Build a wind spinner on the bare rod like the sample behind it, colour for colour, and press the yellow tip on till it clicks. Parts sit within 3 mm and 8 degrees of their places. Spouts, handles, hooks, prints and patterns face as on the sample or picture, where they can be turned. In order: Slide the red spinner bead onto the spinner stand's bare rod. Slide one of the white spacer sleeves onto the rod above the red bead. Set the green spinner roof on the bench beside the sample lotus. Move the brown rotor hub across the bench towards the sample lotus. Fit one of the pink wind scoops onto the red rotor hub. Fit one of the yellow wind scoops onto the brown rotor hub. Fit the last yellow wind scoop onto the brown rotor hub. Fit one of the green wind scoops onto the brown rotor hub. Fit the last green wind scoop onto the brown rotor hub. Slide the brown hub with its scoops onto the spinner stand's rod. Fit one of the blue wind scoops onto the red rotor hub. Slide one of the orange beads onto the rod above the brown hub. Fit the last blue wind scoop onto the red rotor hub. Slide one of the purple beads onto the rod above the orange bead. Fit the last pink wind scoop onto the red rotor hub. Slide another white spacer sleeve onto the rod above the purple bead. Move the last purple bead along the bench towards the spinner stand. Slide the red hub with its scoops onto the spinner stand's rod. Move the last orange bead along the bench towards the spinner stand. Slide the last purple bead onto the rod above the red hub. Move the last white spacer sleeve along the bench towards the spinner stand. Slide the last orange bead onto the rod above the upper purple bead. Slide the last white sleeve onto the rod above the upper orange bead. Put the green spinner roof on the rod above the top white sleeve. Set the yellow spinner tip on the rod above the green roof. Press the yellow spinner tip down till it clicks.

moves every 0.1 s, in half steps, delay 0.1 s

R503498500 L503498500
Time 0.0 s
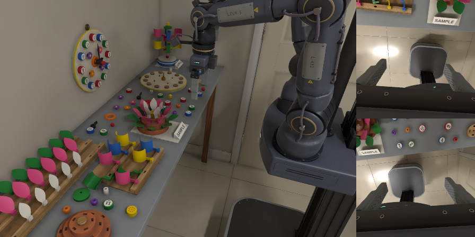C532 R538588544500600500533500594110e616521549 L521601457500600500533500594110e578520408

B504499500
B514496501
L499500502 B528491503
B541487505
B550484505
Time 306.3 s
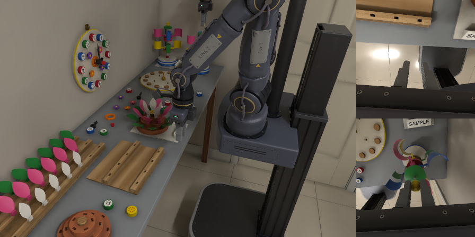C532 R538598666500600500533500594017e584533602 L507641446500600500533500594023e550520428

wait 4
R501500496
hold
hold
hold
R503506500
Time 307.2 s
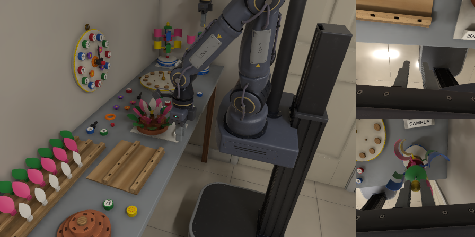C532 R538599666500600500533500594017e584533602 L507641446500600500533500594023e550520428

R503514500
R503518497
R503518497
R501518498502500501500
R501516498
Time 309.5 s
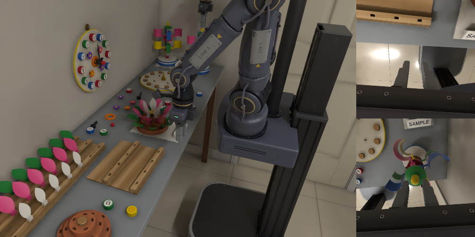C532 R538599665499600500533500594025e584533602 L507641446500600500533500594023e550520428

R501498498500500500475
hold
hold
hold
hold
hold
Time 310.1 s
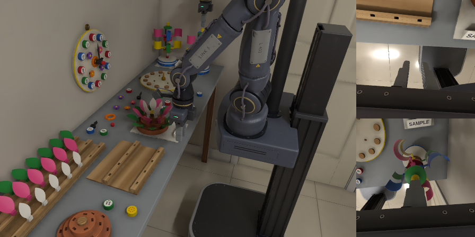C532 R538599666499600500533500594000e584533602 L507641446500600500533500594023e550520428

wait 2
R503506497
R503516497
R503522500
R501526498
R501534498
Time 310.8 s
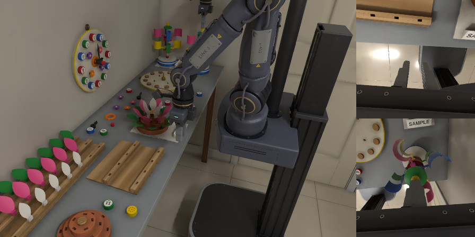C532 R538602665499600501533499594000e584533602 L507641446500600500533500594023e550519428

R503540500
R503542500497500497500
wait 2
R503544500
R502548501
hold
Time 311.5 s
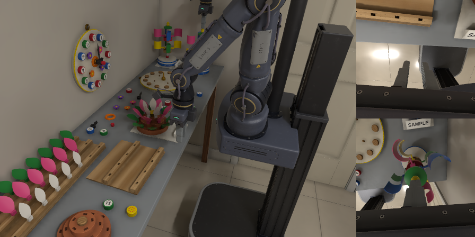C532 R538602665498600502533498594000e584533602 L507641446500600500533500594023e550520429

hold
R503542500
R503532500
R503516500
R501498498
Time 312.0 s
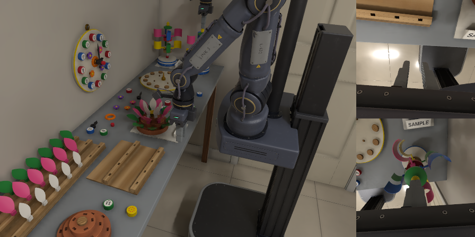C532 R538602665499600501533499594000e584533602 L507641446500600500533500594023e550520428

R501488498
R503482500
R503486500
hold
hold
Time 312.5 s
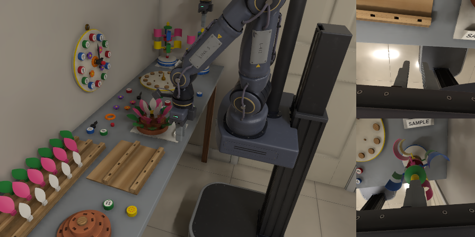C532 R538599666500600500533500594000e584533602 L507641446500600500533500594023e550520428

R501488498
R501472496
R503450490
R508440478500500500540
R519456446500500500540
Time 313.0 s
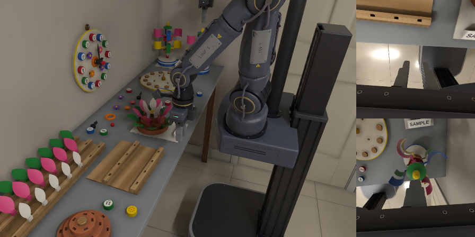C532 R539590664500600500533500594000e585531599 L507641446500600500533500594023e550520428

R529482412500500500540
R535496396500500500540
R534502398500500500540
R530504408500500500540
R526502420498500499540
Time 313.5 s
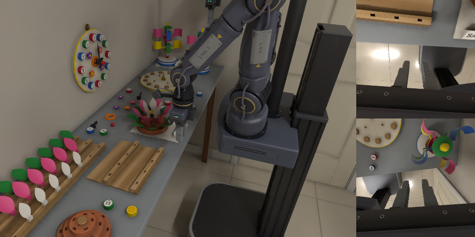C532 R547588638500600501533499594038e600520580 L507641446500600500533500594023e550520428

R518500445498500499540
R513500466499500502528
R507500485
R503500497498500499500
hold
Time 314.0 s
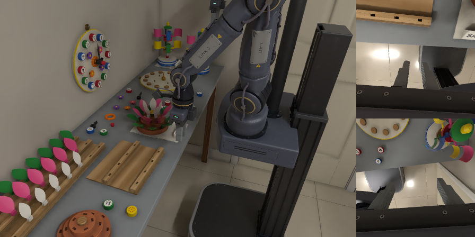C532 R550589630500600500533500594080e604519574 L507641446500600500533500594023e550520428

hold
hold
hold
hold
hold
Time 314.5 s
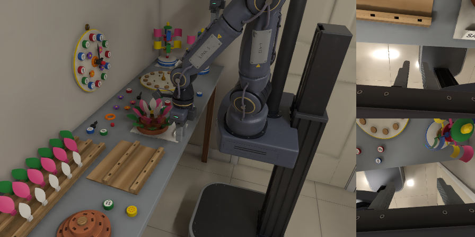C532 R550589630500600500533500594080e604519574 L507641446500600500533500594023e550520428

hold
hold
hold
hold
hold
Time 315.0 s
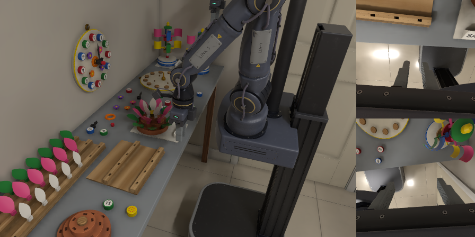C532 R550589630500600500533500594080e604519574 L507641446500600500533500594023e550520428

done
